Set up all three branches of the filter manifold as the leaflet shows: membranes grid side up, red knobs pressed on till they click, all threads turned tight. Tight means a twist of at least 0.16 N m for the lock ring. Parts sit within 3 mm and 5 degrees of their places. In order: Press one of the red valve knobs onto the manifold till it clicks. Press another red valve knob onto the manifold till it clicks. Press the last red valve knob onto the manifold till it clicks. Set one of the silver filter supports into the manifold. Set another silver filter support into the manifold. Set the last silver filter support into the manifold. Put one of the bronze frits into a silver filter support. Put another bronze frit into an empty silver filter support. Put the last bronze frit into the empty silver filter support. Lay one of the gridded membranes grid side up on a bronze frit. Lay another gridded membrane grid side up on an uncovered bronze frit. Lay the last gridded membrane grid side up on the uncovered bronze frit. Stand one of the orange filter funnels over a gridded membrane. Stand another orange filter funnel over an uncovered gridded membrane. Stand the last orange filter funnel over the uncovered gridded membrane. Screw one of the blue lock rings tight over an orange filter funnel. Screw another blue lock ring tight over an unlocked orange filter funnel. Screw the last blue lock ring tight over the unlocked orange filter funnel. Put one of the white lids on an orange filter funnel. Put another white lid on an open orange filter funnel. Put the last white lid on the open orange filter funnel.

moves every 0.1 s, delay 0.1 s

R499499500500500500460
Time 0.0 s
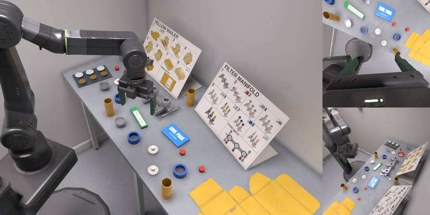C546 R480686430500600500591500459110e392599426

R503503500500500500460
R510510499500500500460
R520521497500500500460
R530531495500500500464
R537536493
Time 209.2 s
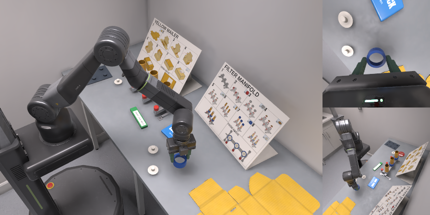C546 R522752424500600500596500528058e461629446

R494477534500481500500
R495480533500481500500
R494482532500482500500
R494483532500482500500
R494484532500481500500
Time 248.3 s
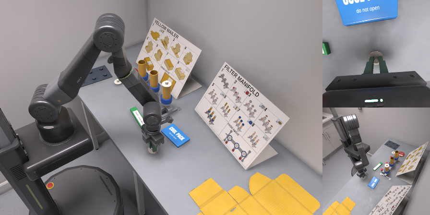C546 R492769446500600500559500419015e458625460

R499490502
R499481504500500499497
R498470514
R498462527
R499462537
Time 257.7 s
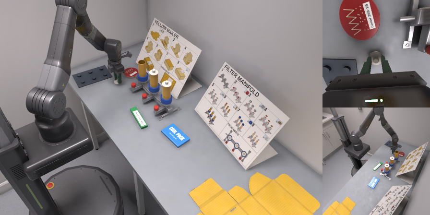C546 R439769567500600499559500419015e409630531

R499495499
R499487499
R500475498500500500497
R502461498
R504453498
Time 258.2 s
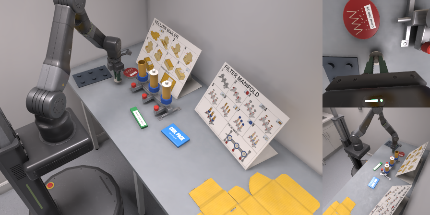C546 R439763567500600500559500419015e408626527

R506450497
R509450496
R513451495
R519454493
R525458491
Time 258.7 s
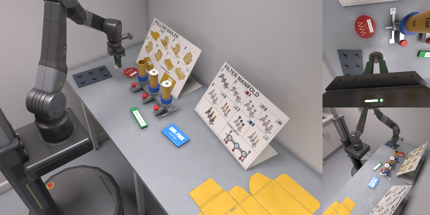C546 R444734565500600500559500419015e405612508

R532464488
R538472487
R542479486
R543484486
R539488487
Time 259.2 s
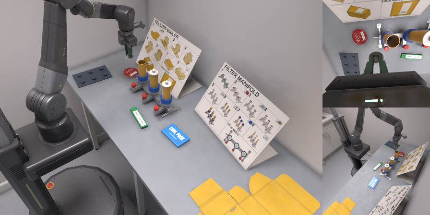C546 R464718559500600500559500419015e412610501

R530493489
R519498492
R509503496
R503503498
R501501499
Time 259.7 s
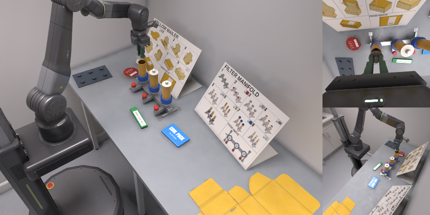C546 R476717556500600499559500419015e417612501

R500500499
hold
hold
hold
R499505500
R499510500501500500500
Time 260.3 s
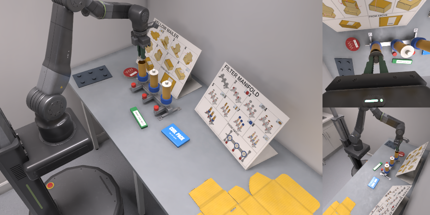C546 R476717556500600499559500419015e417612502

R499513500
R499512499
R499510499
R500506499
R500502499
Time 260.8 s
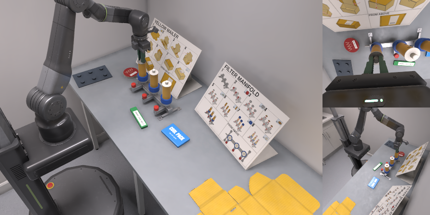C546 R476724556500600500559500419015e418613504

hold
hold
R499499499500500500535
hold
hold
hold
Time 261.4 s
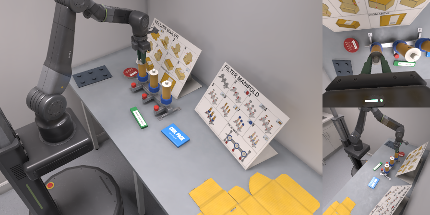C546 R476724556500600500559500419036e419614504

hold
hold
R500494499
R500485499
R493476493
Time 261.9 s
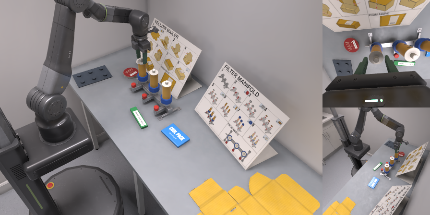C546 R476723556500600500559500419050e418614504

R482469481
R473468471
R467472466
R465478465
R467481466
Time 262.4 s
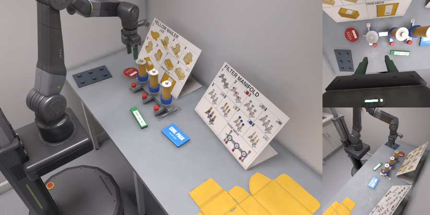C546 R462707541500600500559500419050e404602485

R473485472
R482490481
R490495490
hold
hold
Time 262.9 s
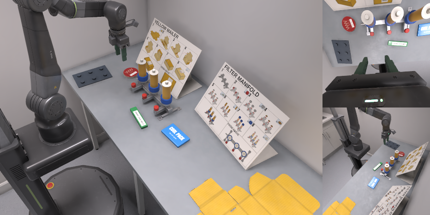C546 R453702532500600500559500419050e396598475

hold
R500499499
hold
hold
hold
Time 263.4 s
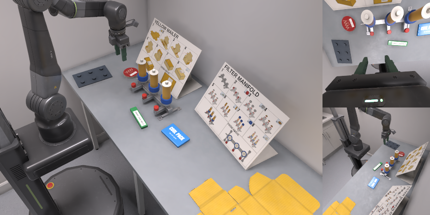C546 R453702532500600500559500419050e396598475

hold
hold
hold
hold
hold
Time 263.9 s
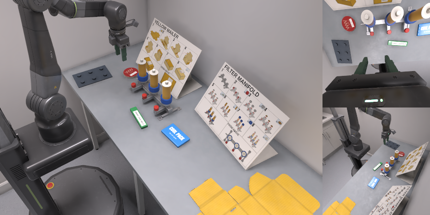C546 R453702532500600500559500419050e396598475

done
